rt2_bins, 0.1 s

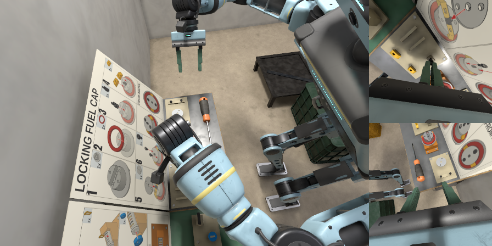R 515 -235 126, 6 57 -82, 100 -10 0, 58. L 587 91 45, -1 0 -100, 64 -77 0, 5. Base. Camera 558 311 649, 0 -53 -85, -99 11 -7

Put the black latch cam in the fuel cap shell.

0 128 128 128 128 128 128 122 125 121 137 128 128 128 255 128 128 128
